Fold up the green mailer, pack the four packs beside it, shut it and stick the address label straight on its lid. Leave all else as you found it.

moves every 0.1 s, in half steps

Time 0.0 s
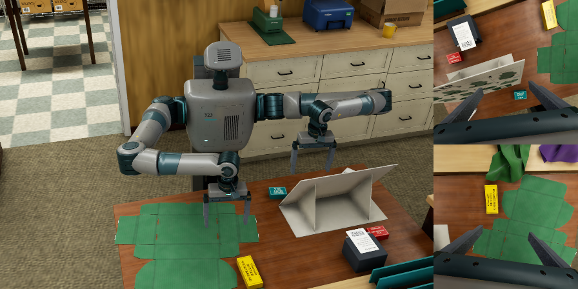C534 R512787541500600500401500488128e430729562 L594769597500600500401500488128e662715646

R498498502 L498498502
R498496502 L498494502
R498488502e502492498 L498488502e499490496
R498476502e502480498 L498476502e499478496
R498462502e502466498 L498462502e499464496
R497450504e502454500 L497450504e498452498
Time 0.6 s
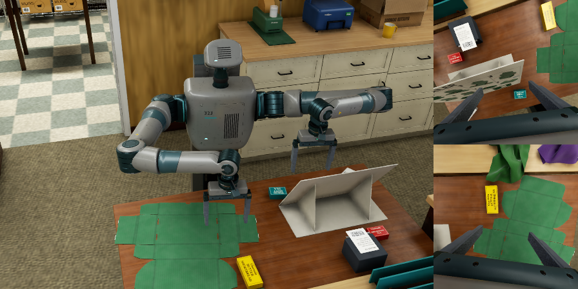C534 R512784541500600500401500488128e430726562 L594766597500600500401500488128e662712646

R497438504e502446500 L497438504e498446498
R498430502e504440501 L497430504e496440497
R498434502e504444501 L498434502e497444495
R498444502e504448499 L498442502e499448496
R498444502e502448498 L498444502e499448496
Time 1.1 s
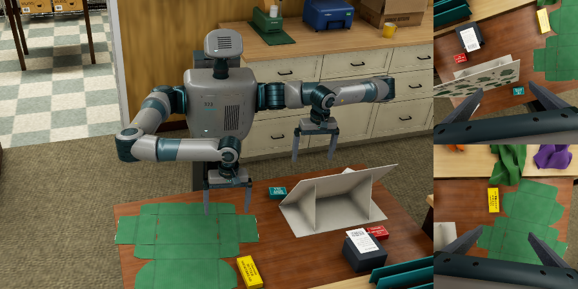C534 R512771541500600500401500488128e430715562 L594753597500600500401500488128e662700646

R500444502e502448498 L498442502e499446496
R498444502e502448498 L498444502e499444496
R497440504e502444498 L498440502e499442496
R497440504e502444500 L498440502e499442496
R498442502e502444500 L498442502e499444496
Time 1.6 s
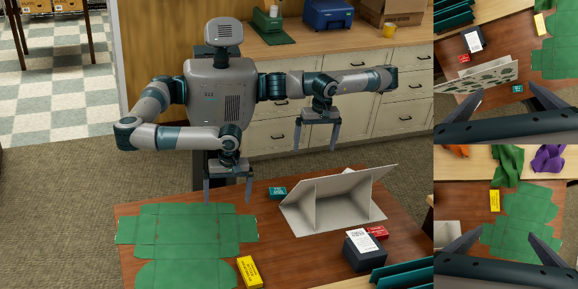C534 R512759541500600500401500488128e430703562 L594741597500600500401500488128e662688646

R498444502e502448498 L498444502e499446496
R498442502e502446498 L498440502e499444496
R498440502e502446498 L497440504e498442498
R497440504e502444500 L497440504e498442498
R497444504e502448498 L497444504e499446496
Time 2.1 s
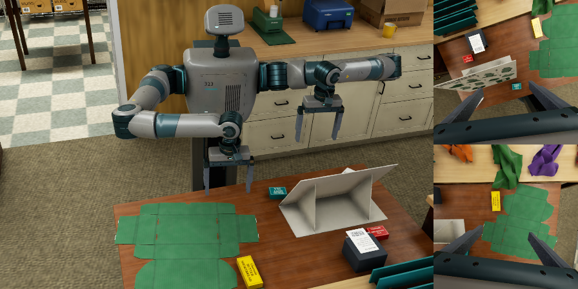C534 R512749541500600500401500488128e430691562 L594731597500600500401500488128e662677646

R497444504e502446498 L498444502e499446496
R498440502e502444498 L498440502e499444496
R498440502e502444498 L498440502e499442496
R498446502e502448498 L497446504e499444496
R498458502e502458498 L495458503e501452496
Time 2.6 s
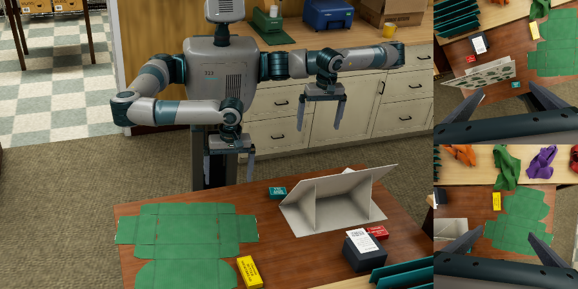C534 R512736541500600500401500488128e430679562 L594718597500600500401500488128e662665646

R498474502e502472498 L495472503e499468496
R498486502
L498492502
hold
L498496502
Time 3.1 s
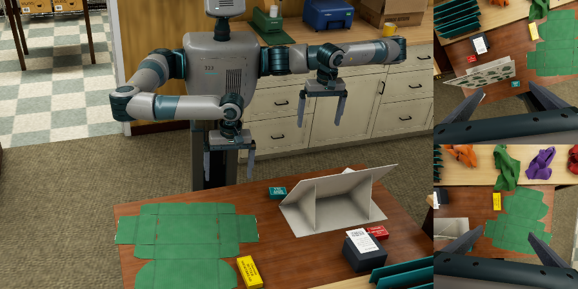C534 R512733541500600500401500488128e430675562 L594715597500600500401500488128e662661646

hold
hold
B499499500
B496493501
B490483503
B483472506
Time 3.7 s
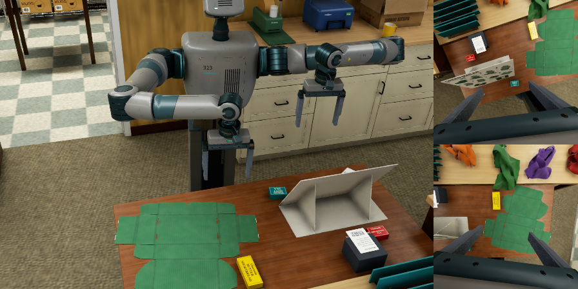C534 R511733542499600501401499488128e427675563 L592715598499600501401499487128e659661648

B477462507
B473454508
B469447509
B466443511
B465441511
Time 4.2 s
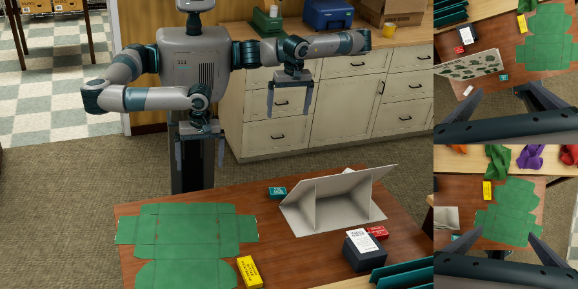C534 R488733554500600500401500485128e405675572 L568715613500600500401500484128e634661664

B466442511
B467444510
B470449510
B474455508
B479464507
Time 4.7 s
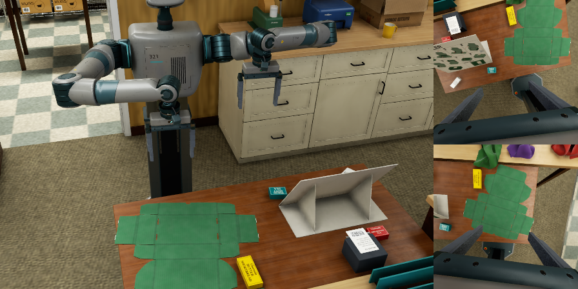C534 R462732567500600500402500481128e381675581 L539714629500600500402500481128e606661681

B484473505
B490485503
hold
hold
hold
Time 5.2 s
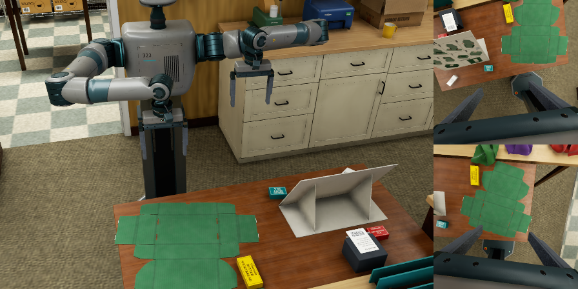C534 R457733569500600500402500480128e374675584 L534715632500600500402500480128e598661686

hold
hold
hold
hold
hold
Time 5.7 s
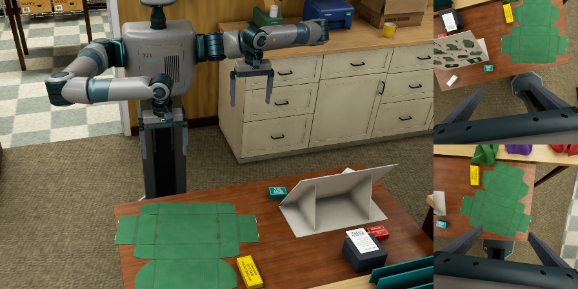C534 R457732570500600500402500480128e374675584 L534715632500600500402500480128e598661686

hold
hold
hold
hold
R479496509502508499500 L493516486
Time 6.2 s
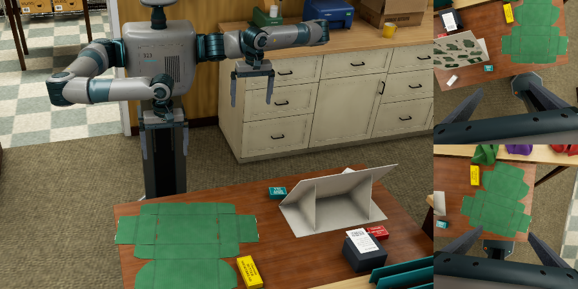C534 R458733569500600500402500480128e374675584 L534715632500600500402500480128e598661686

R460496516507518496500 L492540467500502500500
R436494530515534492500 L489574441499504502500
R418494542520548487500 L484596419499504502496
R412490559529560485500 L480614406499506504500
R414488574536570481495 L479622399499506504491e475542417
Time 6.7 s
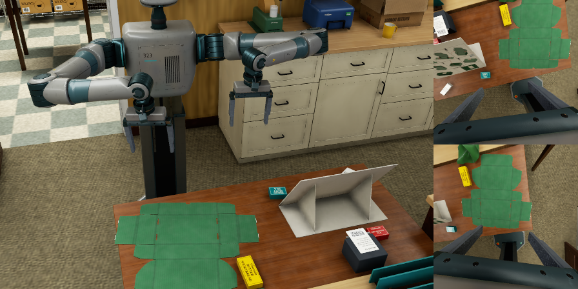C534 R444732577509599511401508510128e358678586 L532732617498600501402498483116e596666676

R427482586546580477500 L480626397497506503500
R443474590552588475492e362534550 L484626396497506503492
R462464589559594472500 L482626396
R481454580566598472495 L482626396497506503492
R499444566570602469500 L482628396495506503500
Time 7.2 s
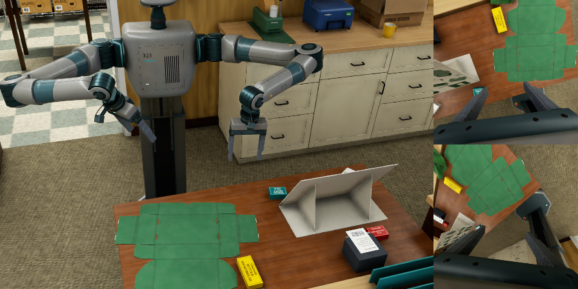C534 R435726594541586531430507571115e330685596 L529758595495600501401496487100e590676658

R512436547575602468496e394530569 L482626396495506503492e448564416
R522428525579604469500 L484626396495506503500
R527424501583602469496 L485626394495506503491
R526422474587602470500 L485626394497506503500
R522426450589602470496 L485628394497506503492
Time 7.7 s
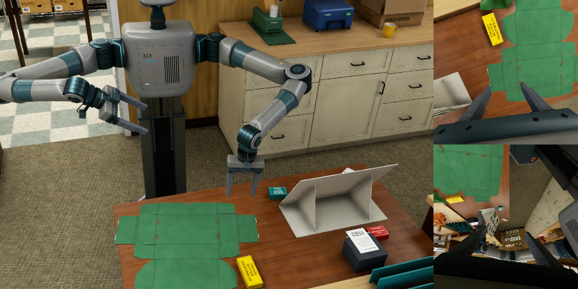C534 R439711596579555526493465593103e310690610 L525785574493600501401493491075e579691642

R516432426591602471500 L483626394e413584423
R507442406593600471495 L484626396496506501492e407586429
R496456391591596471500 L486622407496504501500e402586434
R484470382588590472496 L488616420496504501491e404588447
R479486387580580474500 L494596447496502501500e425574463
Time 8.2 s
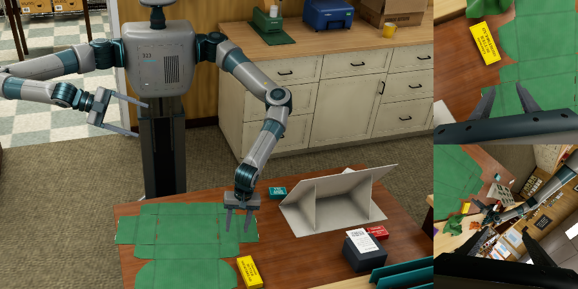C534 R439702575595531492532415541094e300688619 L522811554491600501401491495058e560708627

R474498396570570477500 L498572470
R472508405563564482500e500436508 L501550488
R472512418556556486496e508424502 L501532496496500499496
R475514433544546489500e515414500 L502518501498500499500
R477516446538538491500
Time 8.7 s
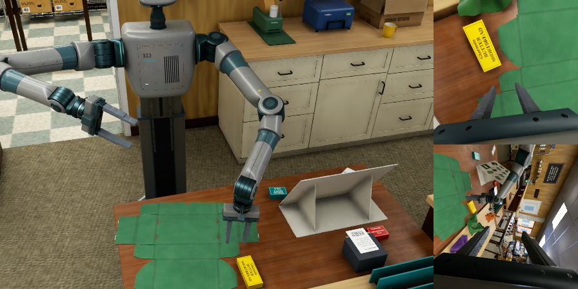C534 R433704556590529466527404489090e299676622 L522820551491600500400491495054e554716625

R480518453533532492500
R481518456531530492500
R479518455531530492500 L501498502
R477520456531532494496
R474522458531532494500e553412489
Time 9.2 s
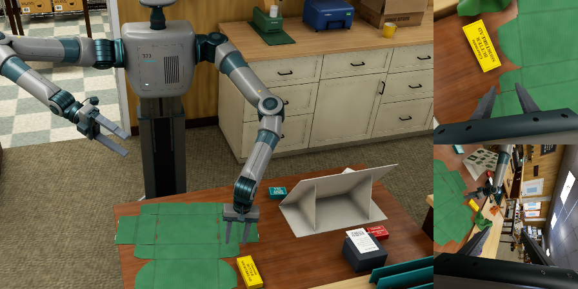C534 R429708547583533455516409462086e306656621 L522820551491600500400491495054e554717625

R474526458530532496500e539444488
R474528460531532494500e525482484
R474530460531532494500e521492483
R473532464529530493500e519498482
R474534464531532494496e520500480
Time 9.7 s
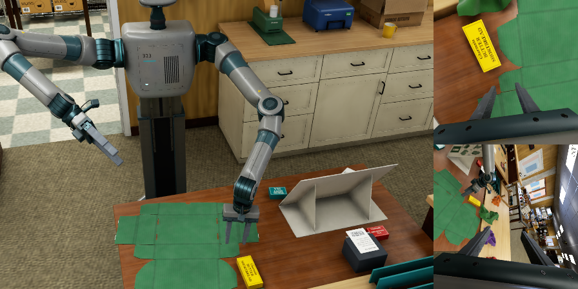C534 R423715538574540445501419442086e312649620 L522820551491600500400491496054e554717625

R473538464533536492500e522500479
R471546463538540491500e528498474
R469552463540542490500e530498473
R467556462542544491495e535496470
R461572459551556489500e545496462
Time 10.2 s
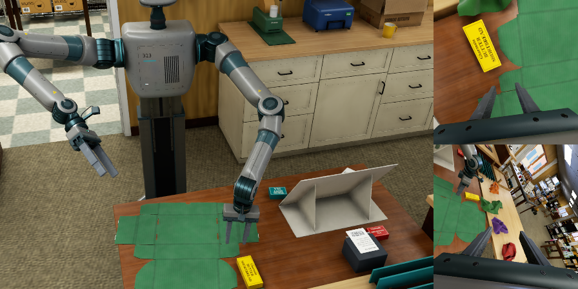C534 R418724530562550439480435426077e316648616 L522820551491600500400491495054e554717625

R458592458563568488496e562494453
R459614466572582486500e582494441
R466628480578588486496e599498431
R483640502580592488500e599524425
R502648523581590491496e588568418
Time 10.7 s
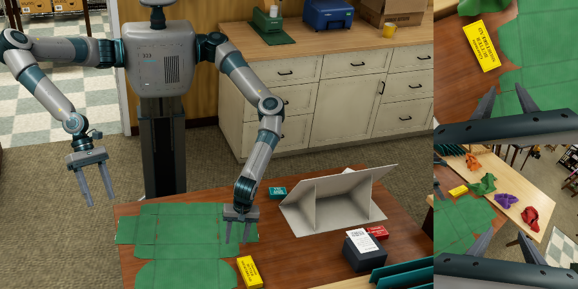C534 R410750523531579446428482433065e330649605 L522820551491600500400491495054e554717625

R526660549578586494500e572620416
R544668566575578497495e572648418
R563674583571570498500e591646423
R578678594568564500497e616630432
R582670595560554502500e612638445
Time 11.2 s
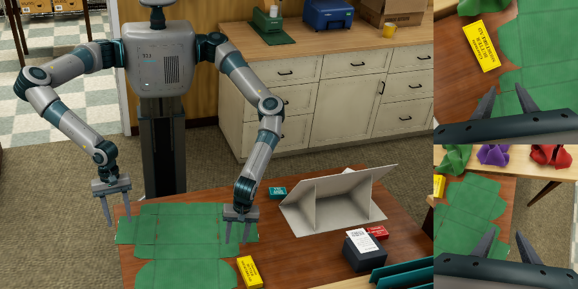C534 R419782535513597479404507473057e347673589 L522820551491600500400491495054e554717625

R577658585549542503497e595640461
R554638562532528503500
R529616537
R510596515
R500580506
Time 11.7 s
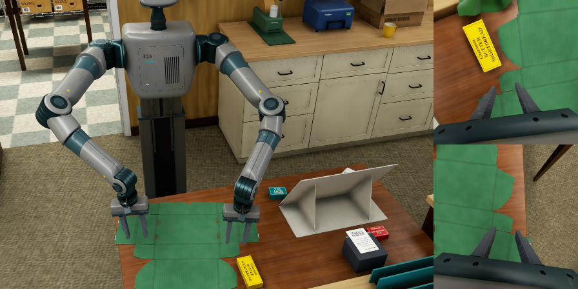C534 R430812547509600501400509496054e362697584 L522820551491600500400491496054e554717625

R499562502
R499546502500500500497
R500526500498500499497
hold
hold
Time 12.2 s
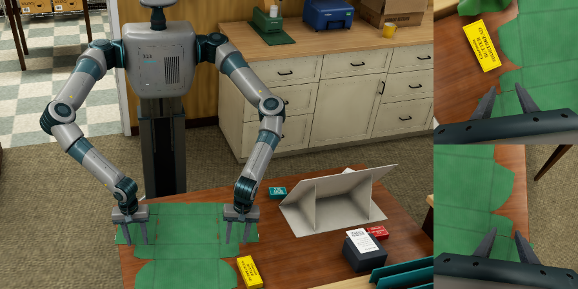C534 R430820547509600500401509495051e364704584 L522820551491600500400491495054e554717625

R499498504500500500500
hold
R499498502
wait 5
R499496504 L499496504
R498496506
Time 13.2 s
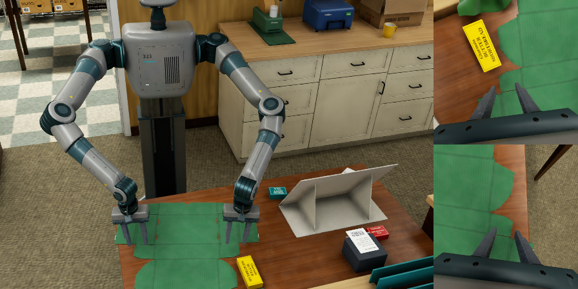C534 R430820547509600500401509495051e364704584 L522820551491600500400491495054e554717625

L499494504
hold
hold
hold
R499502502e508504500 L499502502
R499520502e516514500 L499520504
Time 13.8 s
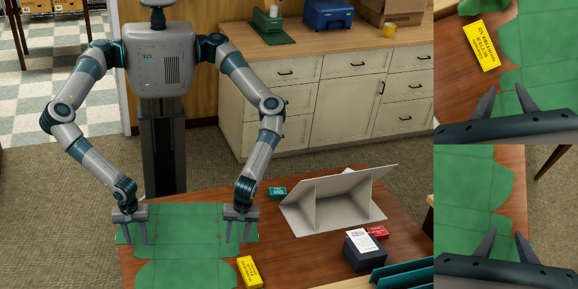C534 R429820547509600500401509496051e364704584 L522820551491600500400491495054e554716625

R499540504 L495540505
R498552506 L495552505
R501550504 L493550504
R510532503 L487532503
R518516503 L481516503
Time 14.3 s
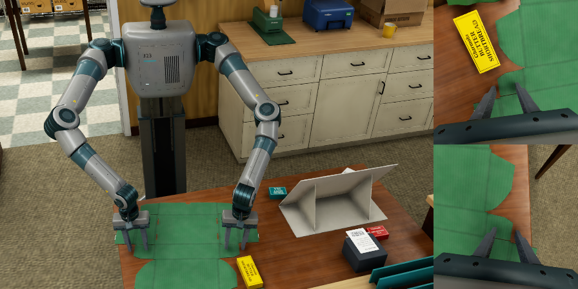C534 R430829548509600501400509496051e367710585 L521829552491600500400491495054e550722625

R517502505 L481502501
L486498507
R494498507500494500500 L485498525500494500497
R484498512501488498500 L477498548499488502500
R477496517501484498500 L468498566499484502500e540486519
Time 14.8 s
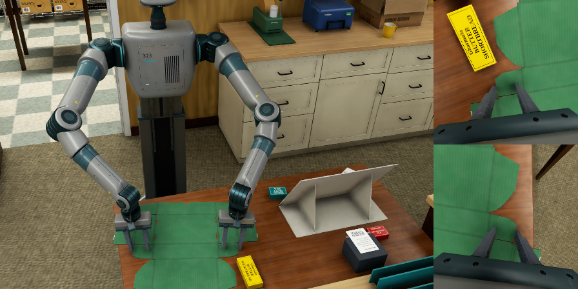C534 R430830548508600501401508493051e367710585 L518830554492600499401492493052e552722625

R476496520499482498500 L461496574499482502500e540484519
R476496520498482499500 L461494574499482502500e533484515
R480498520500482500500 L462496571501484502500
R488498513 L472498550501488502500
R495498509
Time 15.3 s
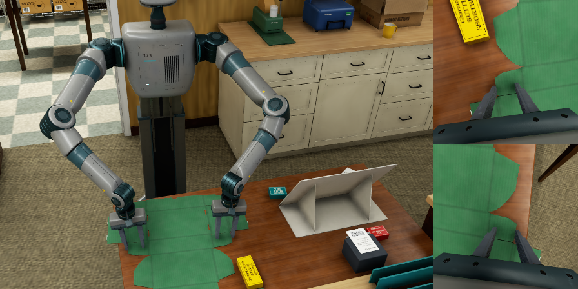C534 R425830551508600501402508482051e362709586 L512830567492600498402492482052e560719629

R501498504501498498500
hold
L495496503
hold
L496496501
R503500503 L493500494499502502500
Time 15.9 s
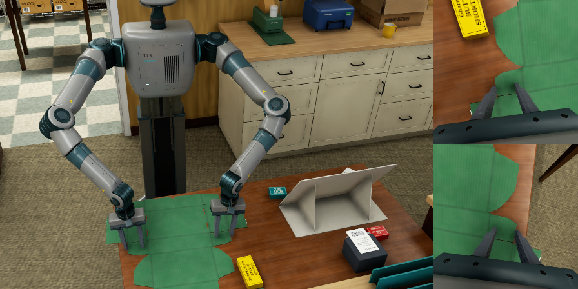C534 R425830552508600502402509481051e362709586 L511830569492600498402492480051e560719630

R501500502501502498500 L494502492
hold
R503494503 L493492496
R505484503 L492482498
R507470504500500492500 L492468498498502508500
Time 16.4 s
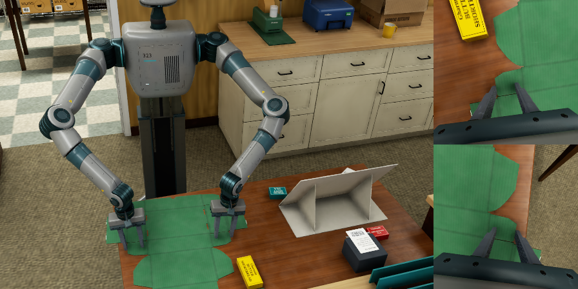C534 R425830551508600502402509482052e362709586 L511830568492600499402492481052e559719629

R509454505502500484500e468482504 L490454499496500515500
R515442506504500476500 L484442500495500526500
R523436506504498468500 L475436500494500531500
R533434509505500464500 L466434497493500535500
R544436512506500462500 L454436494492500537500e532500527
